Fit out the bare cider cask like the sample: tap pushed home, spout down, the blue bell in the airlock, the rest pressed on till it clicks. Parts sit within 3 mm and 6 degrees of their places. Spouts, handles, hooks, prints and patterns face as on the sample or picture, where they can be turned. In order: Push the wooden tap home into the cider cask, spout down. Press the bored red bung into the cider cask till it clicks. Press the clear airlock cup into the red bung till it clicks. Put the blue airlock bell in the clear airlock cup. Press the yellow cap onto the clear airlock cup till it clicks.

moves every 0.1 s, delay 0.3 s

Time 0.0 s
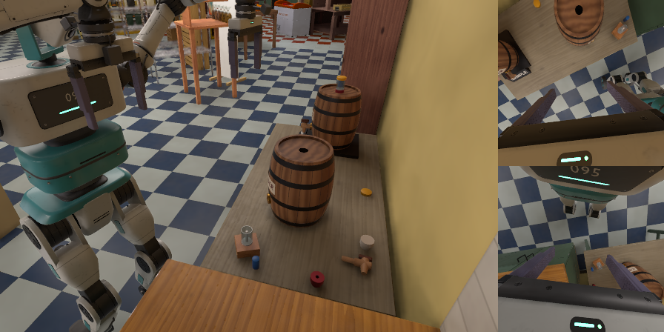C533 R421575421500600500556500583128e375520364 L497575518500600500443500418128e432521554

hold
B500500502
B500500507
B500500515
B500500523
L500500501 B500500530
B500500537
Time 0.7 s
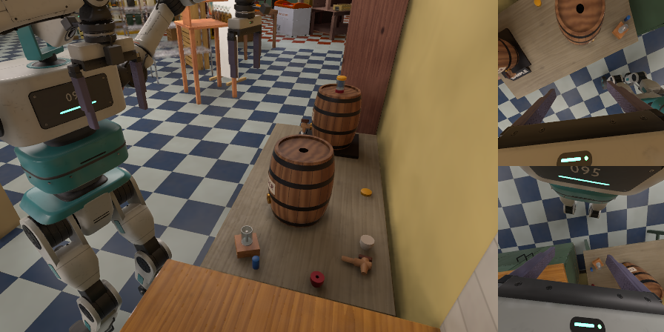C533 R422575422500600500555500583128e376520364 L496575520500600500444500417128e432521555

R500500501 B500500544
L499500501 B500500550
B500500556
B500500561
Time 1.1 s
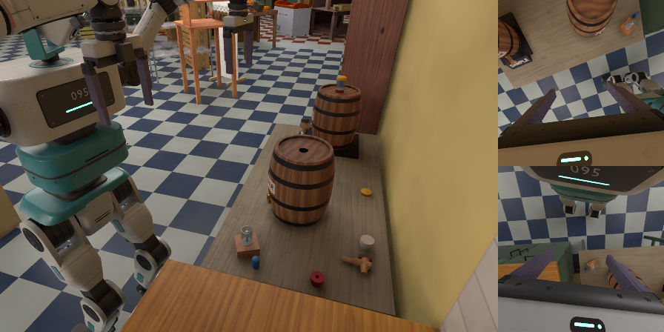C533 R425575428500600500548500588128e384520366 L491575532500600500451500413128e423521561

B500500566
B500500570
L500500501 B500500574
B500500577
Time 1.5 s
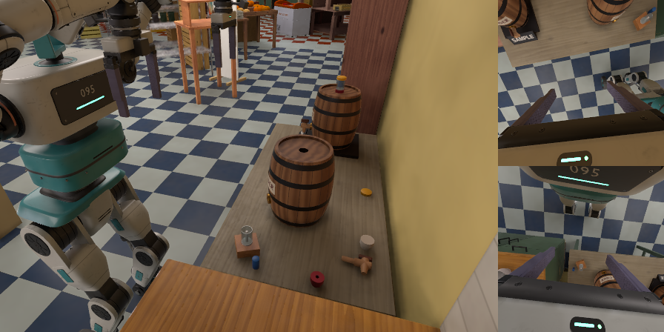C533 R430575442500600500531500595128e400520372 L475575557500600500469500405128e405521571

B500500580
B500500582
L499500500 B500500583
B500500583
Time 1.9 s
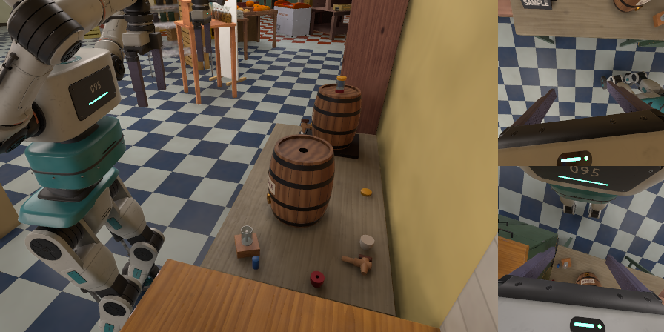C533 R432575457500600500511500599128e418520384 L454575578500600500489500401128e380521579

B500500583
B500500582
B500500580
B500500578
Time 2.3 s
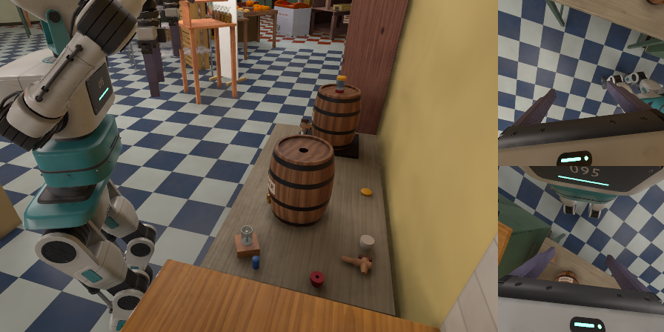C533 R430575478500600500483500598128e436520402 L416576601500600500517500401128e349522581

R500500500 B500500575
B500500572
B500500567
L501500500 B500500563
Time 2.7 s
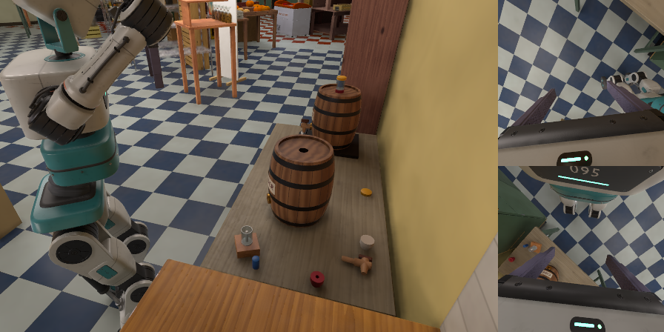C533 R424575496500600500459500591128e448520423 L381576611500600500540500408128e320522576

B500500557
B500500551
B500500545
B500500539
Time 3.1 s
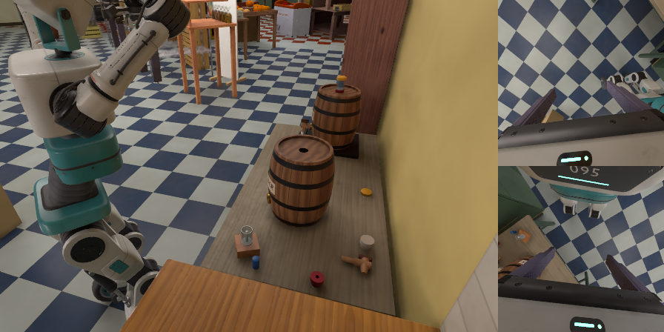C533 R416575509500600500442500581128e453520443 L350576613500600500558500418128e297522566

L501500500 B500500532
B500500525
R501500500 B500500517
L501500500 B500500510
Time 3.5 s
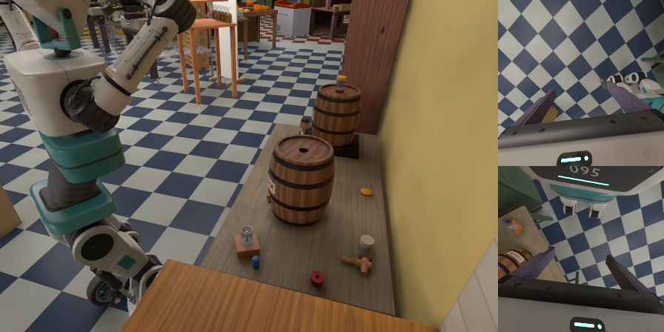C533 R409575516500600500432500573128e455520457 L330576611500600500568500427128e283521556

R501500499 B502500503
B508500500
B519500500
B530500500
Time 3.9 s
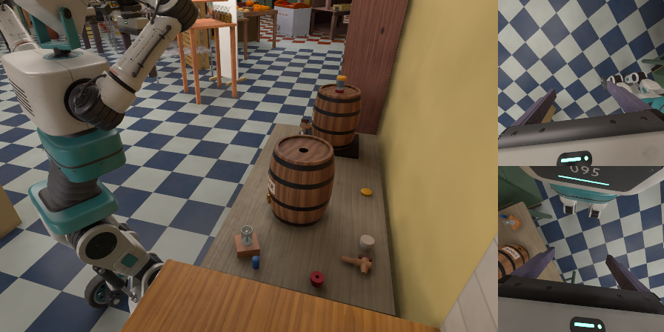C533 R406575518500600500428500570128e455520463 L324576610500600500571500430128e278521552

L502501502 B541500500
B549500500
B556500501
B561500501
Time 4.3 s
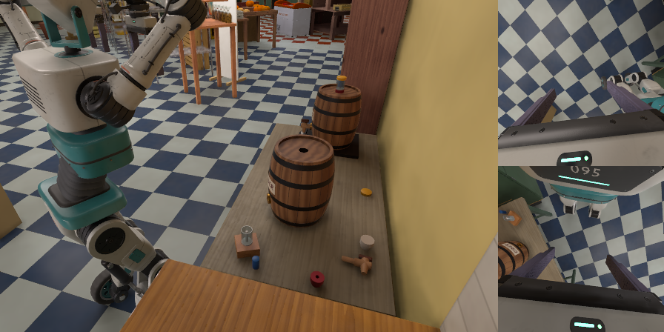C533 R413575525500600500429500570128e460520468 L331575617500600500571500430128e283521557

B565500501
B566500500
B565500500
B562500500
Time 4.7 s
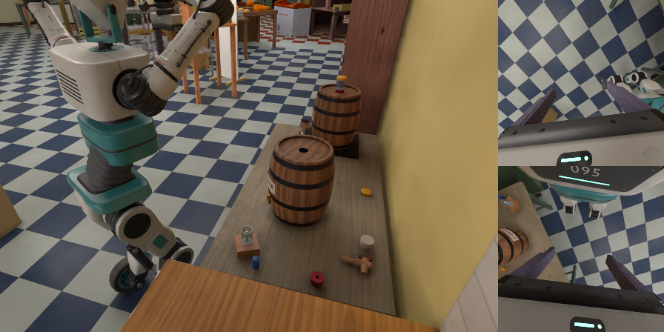C533 R431575543500600500428500570128e477520485 L348575635500600500571500430128e299521574

B557500501
B551500500
B543500500
B534500500
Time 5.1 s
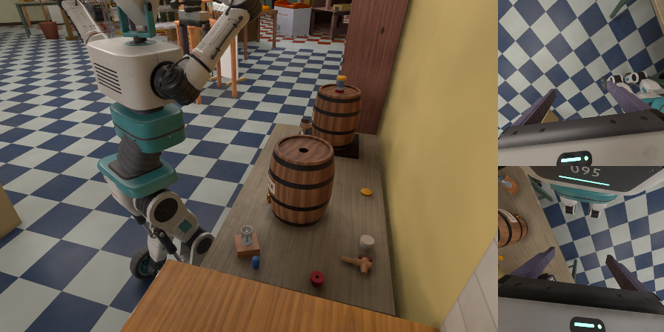C533 R450575563500600500428500570128e497520505 L368576655500600500571500430128e319521595

B523500500
B512500500
B503500499
B500500493
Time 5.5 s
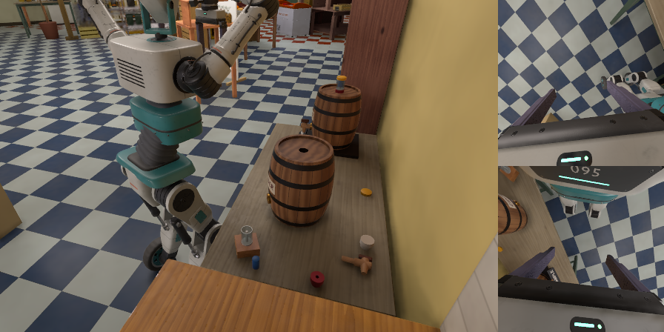C533 R462575575500600500428500570128e511520519 L379576667500600500571500430128e333521609

B501500485
B503500478
B504500470
L501500500 B505500463
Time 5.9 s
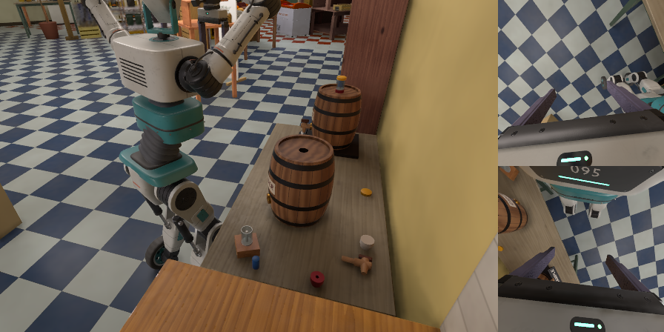C533 R464575576500600500429500571128e513520521 L383575669500600500570500429128e336521612

B506500456
R501500500 B506500450
L501500500 B507500443
B507499438
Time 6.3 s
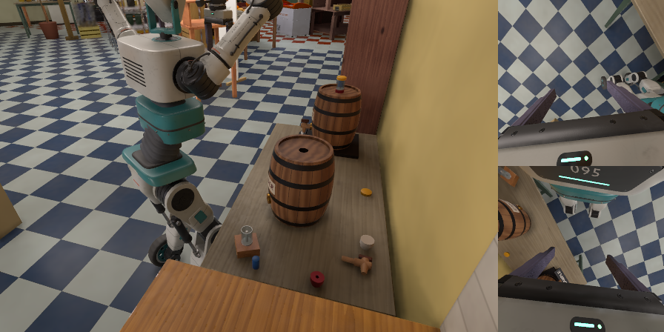C533 R471575572500600500437500577128e513520513 L399575673500600500563500422128e345521619

L501500500 B508499433
B508499429
B509500425
B509500422
